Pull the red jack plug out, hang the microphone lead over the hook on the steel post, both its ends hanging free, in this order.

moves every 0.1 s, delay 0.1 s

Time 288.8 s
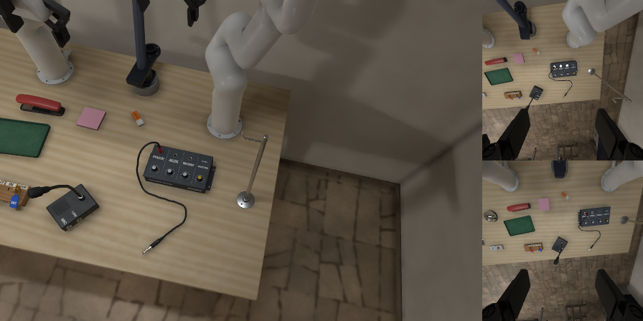C564 R415632377500600500596500471089e372637436 L476622387500600500596500471089e531632422

hold
L499505500
L498512499500501500496
L495523498500502500500
L494533497500503500492
L491544497500504500500
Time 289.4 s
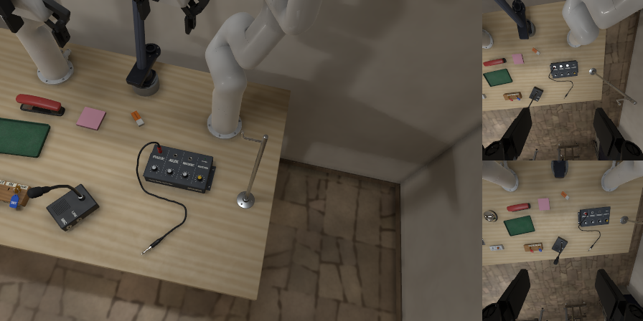C564 R415632377500600500596500471089e372637436 L474633386501600500595499468081e537634424

L490550497500505501495
L489554496500506501500
L489556496500506501495
L489557496500505501500
L489557496499505501495
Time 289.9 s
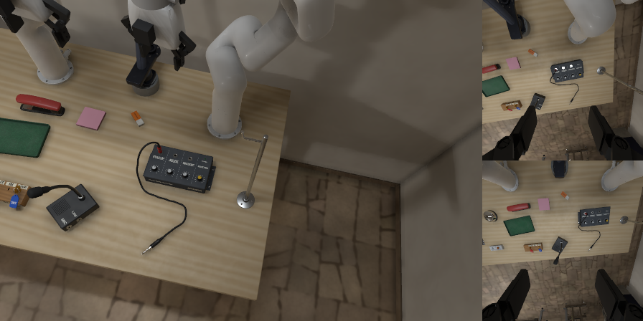C564 R415632377500600500596500471089e372637436 L469656384501600501592500460073e549641427

L490556496499505501500
L490556497500506501494
L490556497500506501500
L490557496500506501495
L490557496499505501500
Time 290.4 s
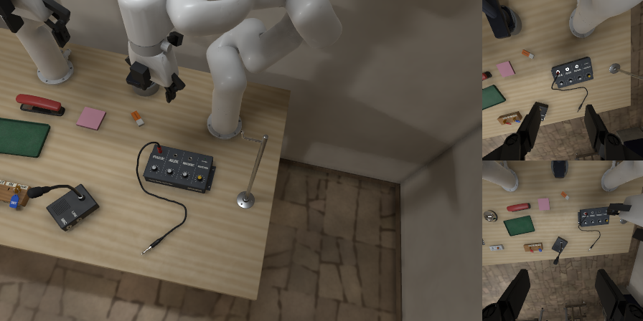C564 R415632377500600500596500471089e372637436 L463687382501600501587500451060e556645427

L491557497499505501496
L492556498499504501500
L492557497500504501496
L493557497500504501500
L494558497500504501495
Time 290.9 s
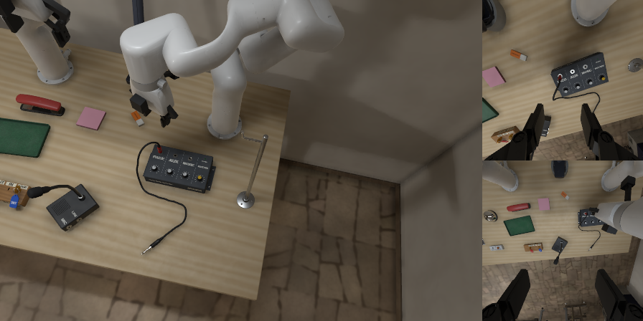C564 R415632377500600500596500471089e372637436 L460711381501600501584499446053e556645425

L494557498499504501500
L494558498499504501496
L495553498499504501500
L496546499499503501500
L497536499499503501500
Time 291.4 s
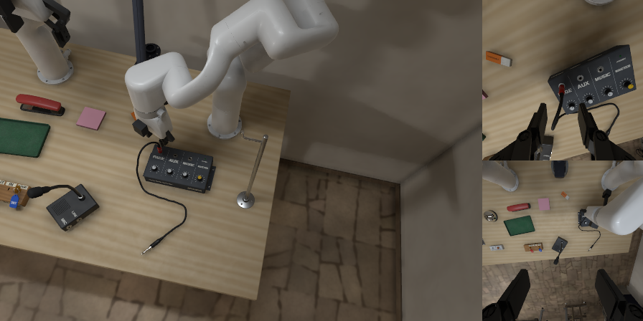C564 R415632377500600500596500471089e372637436 L457739380501600500580499440046e547639422

L497526499
L498514499
L499507500
L500501499500500501500
hold
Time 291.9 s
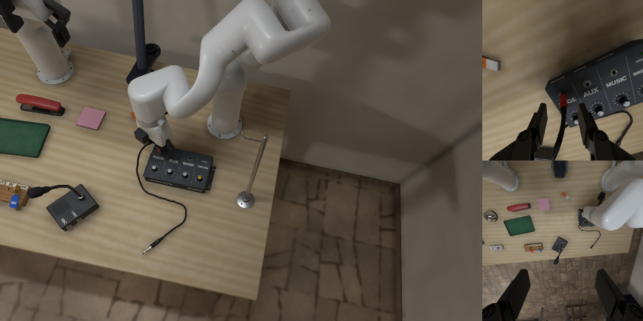C564 R415633377500600500596500471089e372637436 L457745380500600500579500439046e542636420

hold
L500505500500500500493
L500511500500500500486
L501517500
L500517499500500500482
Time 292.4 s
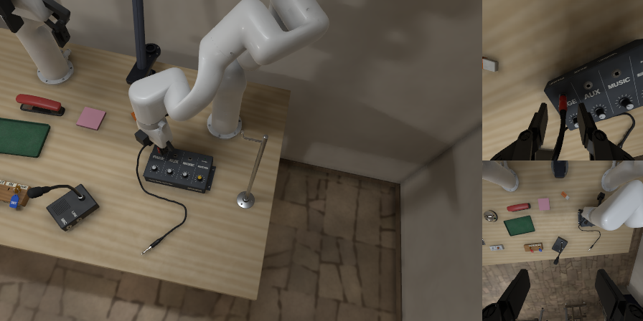C564 R415632377500600500596500471089e372637436 L457748380500600500579500439038e539635419

L501516499
L500512499
L501508500
hold
hold
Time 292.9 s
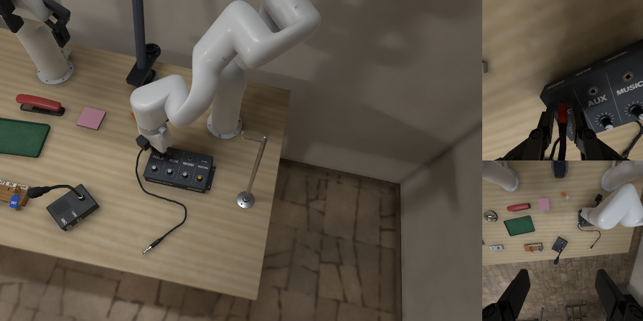C564 R415633377500600500596500471089e372637436 L456753379500600500579500439026e534633417

L502502502500500500474
hold
hold
hold
hold
hold
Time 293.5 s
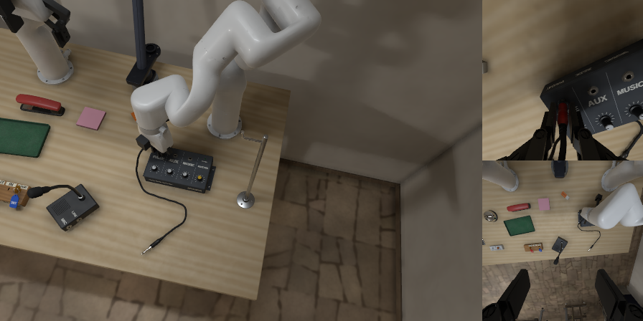C564 R415633377500600500596500471089e372637436 L456753379500600500579500439013e535633417

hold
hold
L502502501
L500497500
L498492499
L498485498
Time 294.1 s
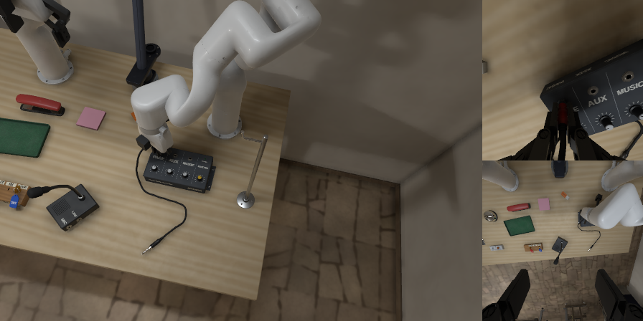C564 R415633377500600500596500471089e372637436 L456753379500600500579500439012e535633417

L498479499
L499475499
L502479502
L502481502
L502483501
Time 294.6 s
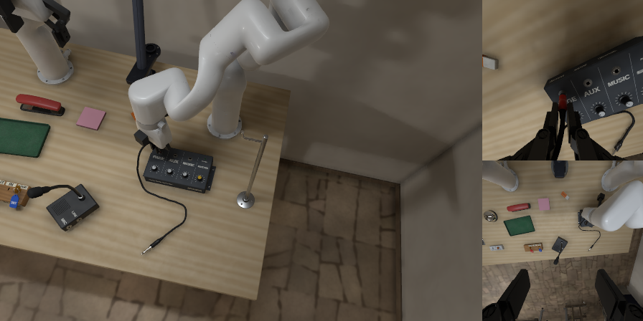C564 R415633377500600500596500471089e372637436 L456744379500600500579500439013e544637420

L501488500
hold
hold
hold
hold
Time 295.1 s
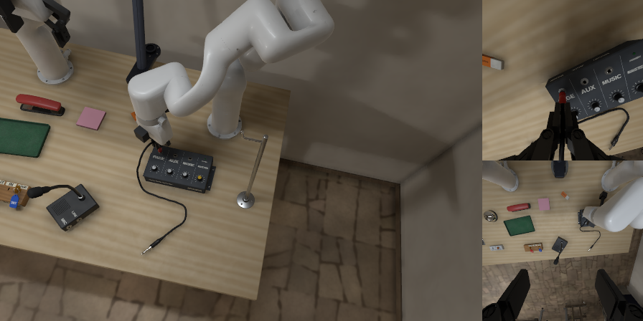C564 R415633377500600500596500471089e372637436 L457742380500600500579500439006e545638421

L500500500
hold
hold
hold
L500500500500500500518
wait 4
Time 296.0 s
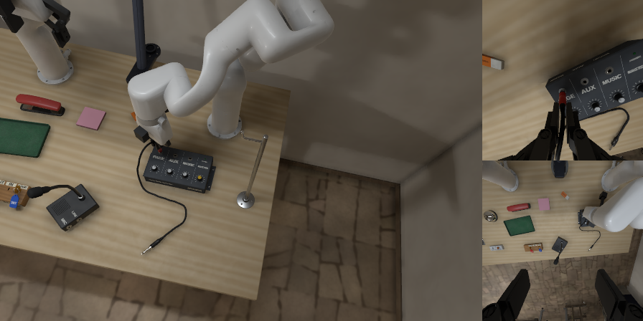C564 R415633377500600500596500471089e372637436 L457742380500600500579500439017e545638421

hold
L500502500
L500508500
L500515500
L500521500
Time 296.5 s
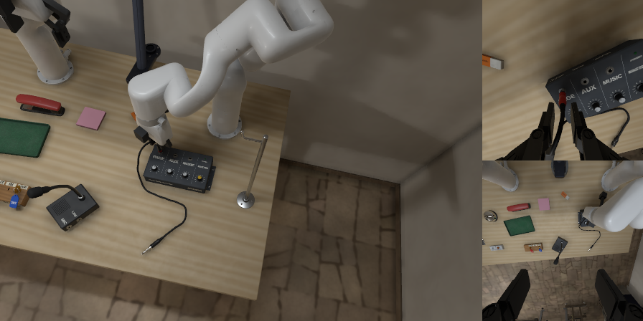C564 R415632377500600500596500471089e372637436 L457743380500600500579500439024e543636420

L500522500500500500497
L501522501
L501517500
L500510500
hold
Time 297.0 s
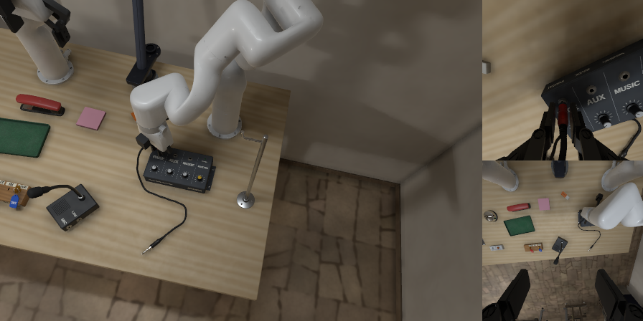C564 R415632377500600500596500471089e372637436 L456752379500600500579500439021e535633417

L503504503500500500500
L503503502500500500479
hold
L503504502
hold
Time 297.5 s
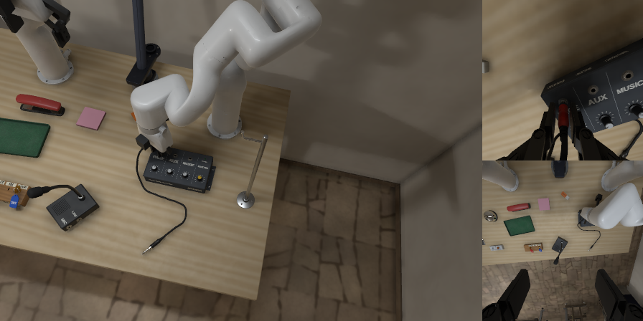C564 R415633377500600500596500471089e372637436 L456752379499600500579500439018e535633418

hold
hold
hold
hold
hold
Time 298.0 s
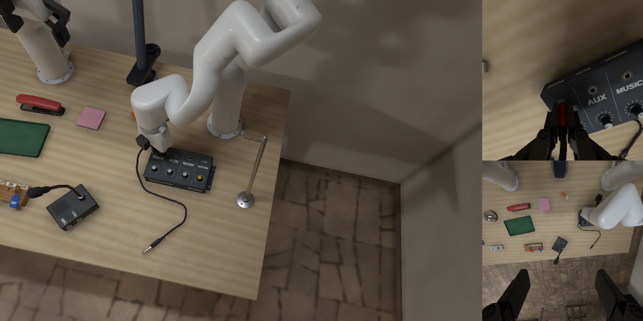C564 R415633377500600500596500471089e372637436 L456752379500600500579500439012e535633418

L502502502
L501500502
L501499502
L501498501
hold
hold
L499497500
L498495499
L497494499
L497493498
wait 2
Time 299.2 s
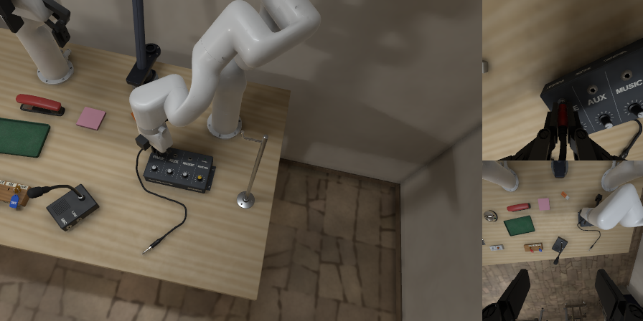C564 R415633377500600500596500471089e372637436 L456752379501600500579500439012e534633417

hold
hold
L498493499
hold
L498492499
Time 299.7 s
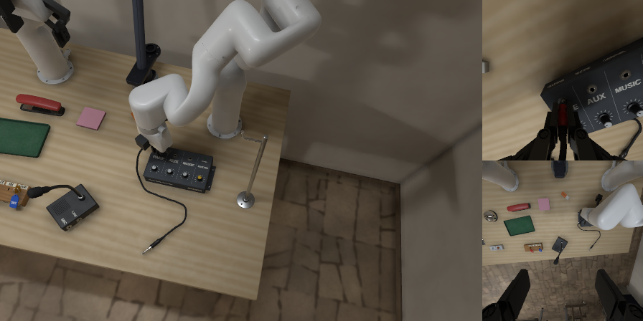C564 R415633377500600500596500471089e372637436 L456752379500600500579500439012e535633418

L498492499
L498492499
hold
hold
hold
L499495499
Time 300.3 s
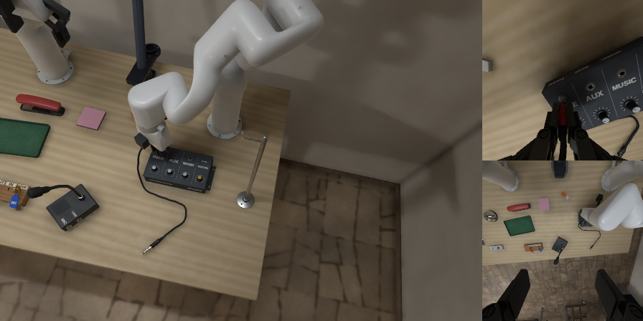C564 R415633377500600500596500471089e372637436 L456750379501600500579500439012e537633418

L500491500
L500486500
L500484500
L500482500
L502484501
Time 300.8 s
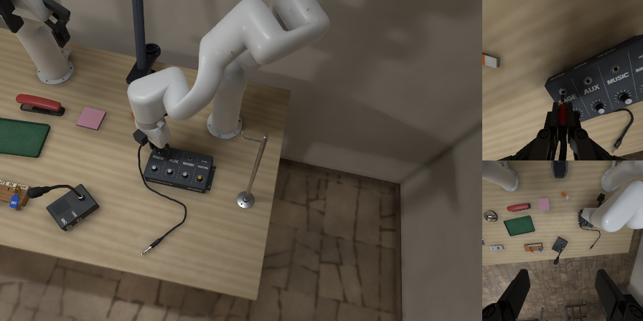C564 R415633377500600500596500471089e372637436 L456743379499600500579500439012e543636420

L501488501
hold
hold
L500500500
hold
L500496499500499500500
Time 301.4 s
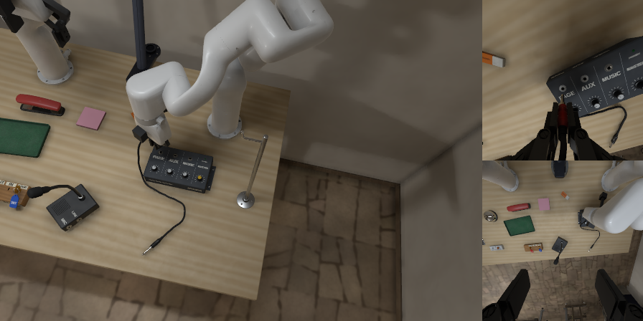C564 R415633377500600500596500471089e372637436 L456740379500600500579500439012e545637421

L501490497500497500500
L502481493500495500500
L503474491500492500500
L503464488500489500500
L503457486500487499500
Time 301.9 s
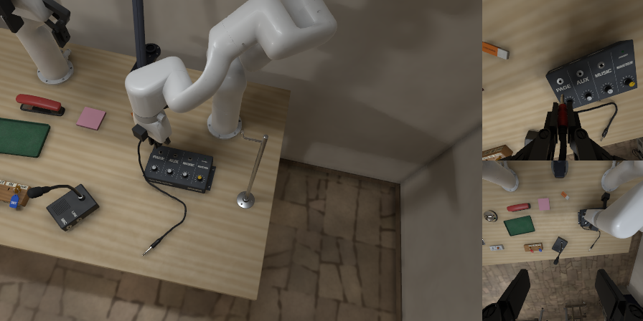C564 R415633377500600500596500471089e372637436 L457731376499600500585500447012e549640424

L504450483501486499500
L505446482501484499500
L506443482500483500500
L508442483500482499500
L511443484500482499500
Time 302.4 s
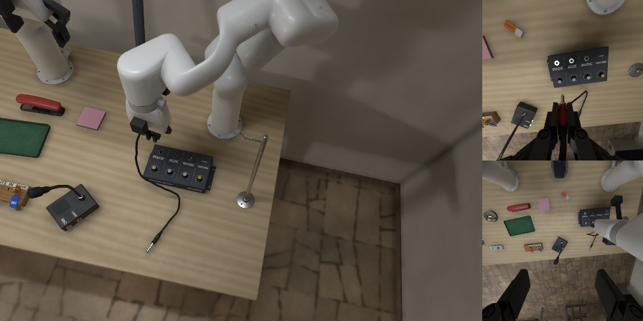C564 R415633377500600500596500471089e372637436 L460705368499600499596501472012e549641427

L515444486501481499500
L519447490501480499500
L522448492501480499500
L525451495500480499500
L529454498500480499500
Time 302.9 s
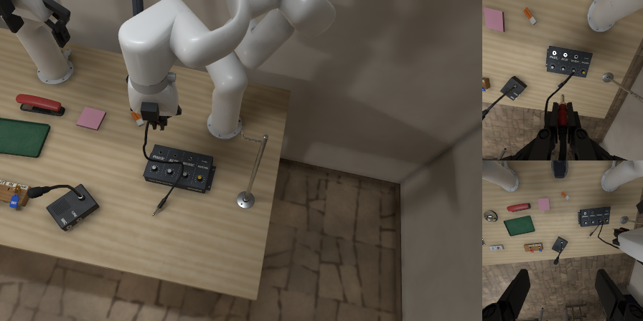C564 R415633377500600500596500471089e372637436 L469679363499600500600501504012e546640431

L531459500501480499500
L532462501501480500500
L531468501501481499500
L529472501500482499500
L530478500500485499500
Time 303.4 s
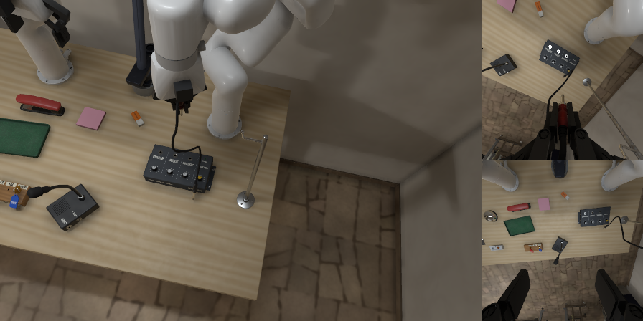C564 R415633377500600500596500471089e372637436 L484662363500600500593500536012e545640436

L534481498500488499500
L537488496501491500500
L534495495501493500500
L529500495500494500500
L522501496500496499500
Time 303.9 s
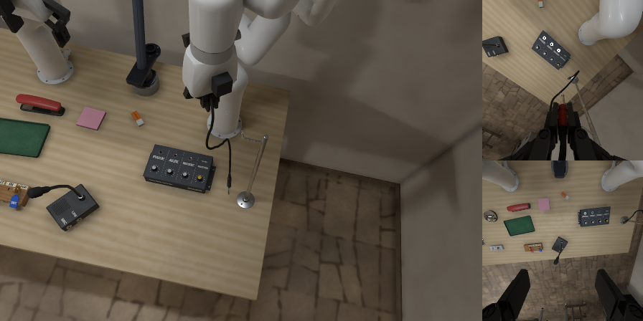C564 R415633377500600500596500471089e372637436 L500657361499600500587501550012e545642440

L514501498500497499500
hold
hold
hold
hold
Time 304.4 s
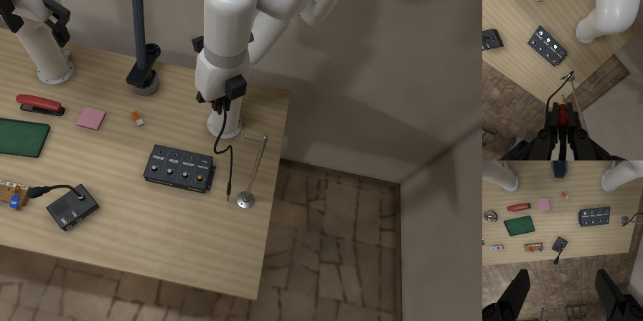C564 R415632377500600500596500471089e372637436 L503657360500600500585500552012e546642440

hold
hold
hold
hold
hold
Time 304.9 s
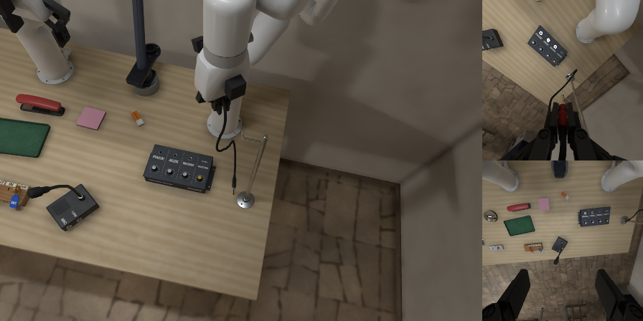C564 R415633377500600500596500471089e372637436 L503657360500600500585500552012e546642440

hold
hold
hold
hold
hold
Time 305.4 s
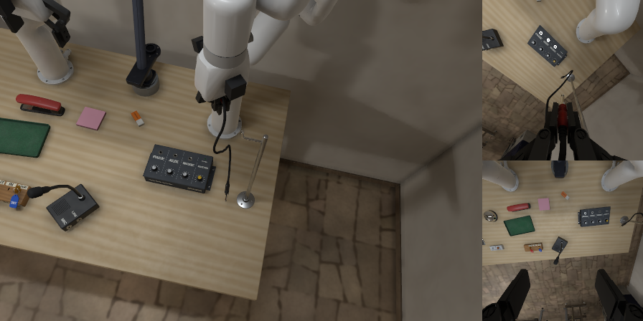C564 R415633377500600500596500471089e372637436 L503657360500600500585500552012e546642440

hold
hold
hold
hold
hold
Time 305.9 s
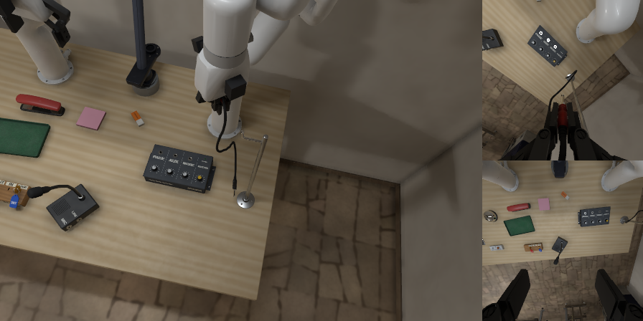C564 R415633377500600500596500471089e372637436 L503657360500600500585500552012e546642440

hold
hold
hold
hold
hold
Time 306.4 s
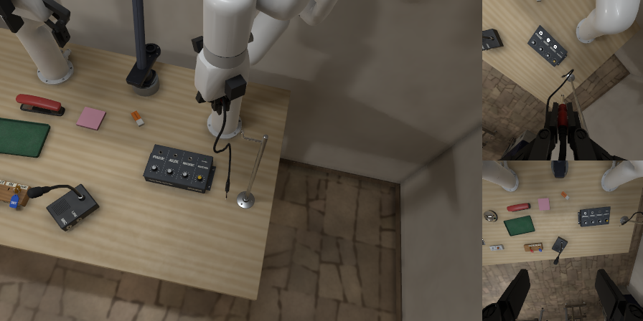C564 R415633377500600500596500471089e372637436 L503657360500600500585500552012e546642440

hold
hold
hold
hold
hold
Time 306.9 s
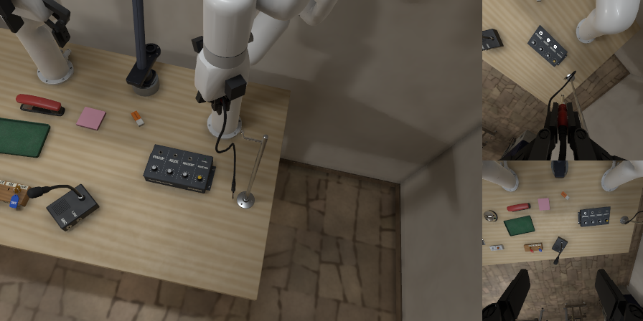C564 R415633377500600500596500471089e372637436 L503657360500600500585500552012e546642440

hold
hold
hold
hold
hold
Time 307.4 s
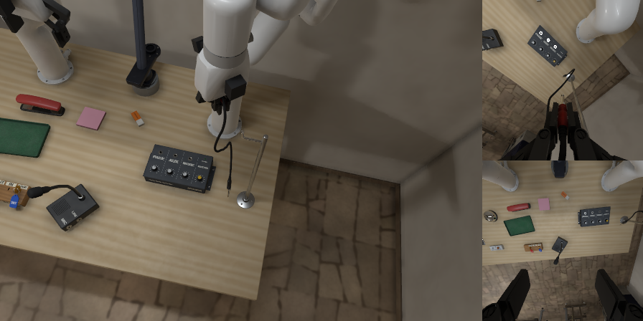C564 R415633377500600500596500471089e372637436 L503657360500600500585500552012e546642440

hold
hold
hold
hold
hold
